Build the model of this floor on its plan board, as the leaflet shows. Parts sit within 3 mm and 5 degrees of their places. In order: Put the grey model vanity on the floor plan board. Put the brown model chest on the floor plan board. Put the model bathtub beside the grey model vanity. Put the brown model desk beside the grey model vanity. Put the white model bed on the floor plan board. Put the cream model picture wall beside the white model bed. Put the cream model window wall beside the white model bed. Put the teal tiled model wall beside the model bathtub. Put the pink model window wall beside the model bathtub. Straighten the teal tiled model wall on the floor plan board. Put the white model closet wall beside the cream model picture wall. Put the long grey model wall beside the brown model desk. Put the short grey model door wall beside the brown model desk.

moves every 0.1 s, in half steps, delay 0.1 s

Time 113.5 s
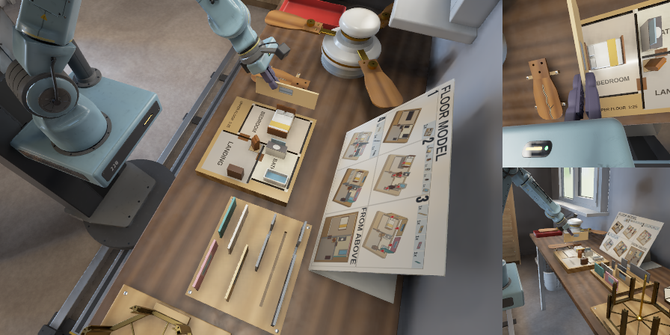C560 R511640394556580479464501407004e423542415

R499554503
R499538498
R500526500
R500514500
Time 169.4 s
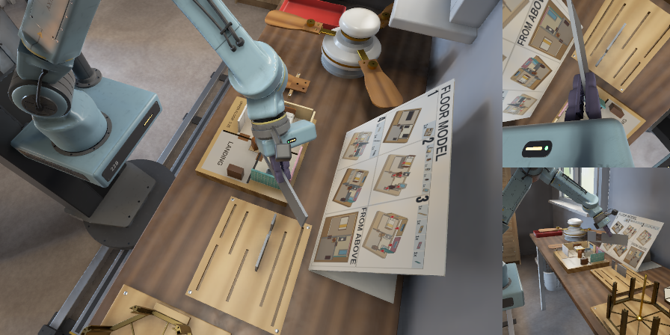C560 R510623319528580447412501453004e434540383

R493494571503462501500e456468504
R493494571503462501500e456470500
R493494571500462500500e459474497
R493498573500462500500e463478495
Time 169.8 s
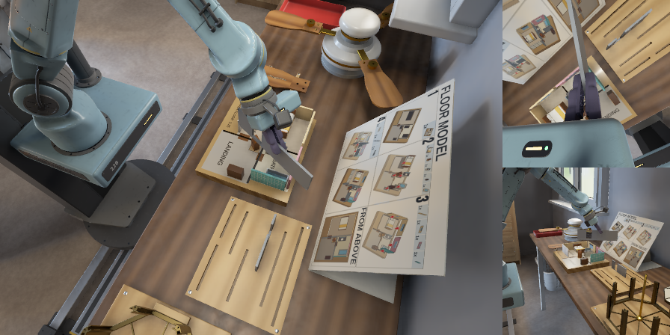C560 R509622333541581457426501433004e427535384

R493502573500462500500
R492510576500462500500
R491520577500464500500
R491544577502470499500
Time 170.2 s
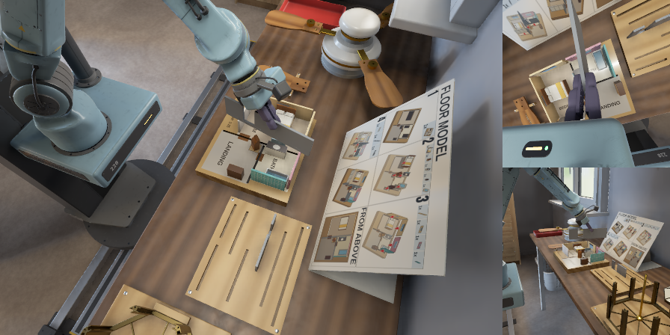C560 R508622349551580470449500414004e420531384

R493570571501478502500
R495588546
R497592519500498500500
R499578503
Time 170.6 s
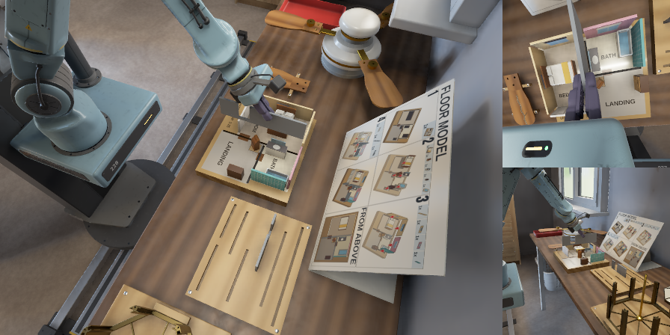C560 R506638363555581479463501407004e428537393

R500560500
R498542501
R500528500
R500514500
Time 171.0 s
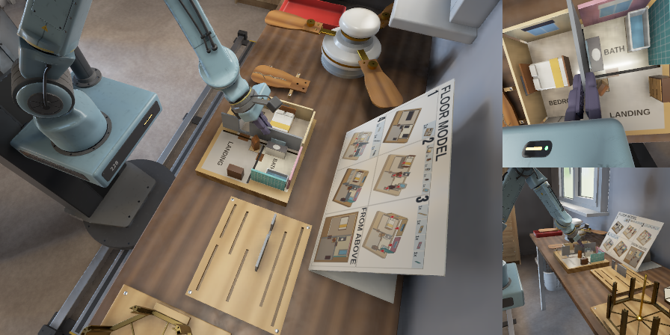C560 R506651364555580479463501407004e435544397

hold
hold
hold
R500500500500498500500
R500504500
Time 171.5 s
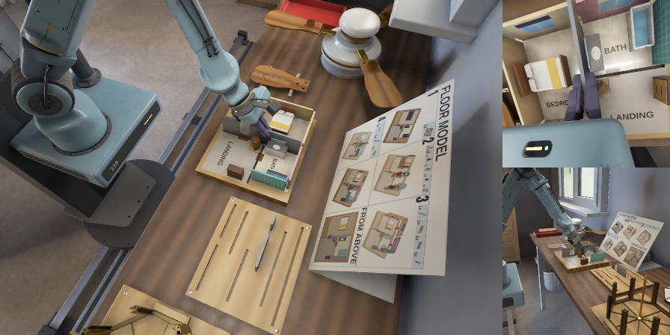C560 R506652364555580479463501407004e435544397

R499506498
R500508500
R500510500
R500510500
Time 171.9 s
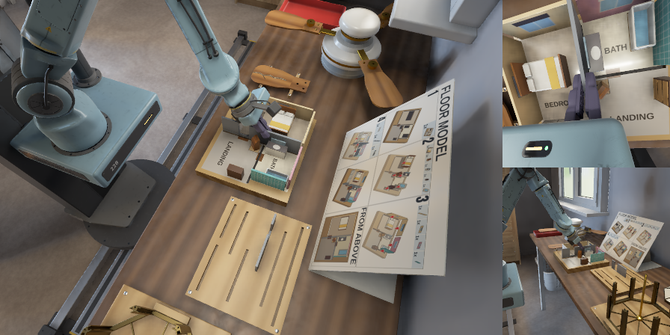C560 R506653363556580479464501407004e436545397

R498510501
R500510500
R502508499
R500504500
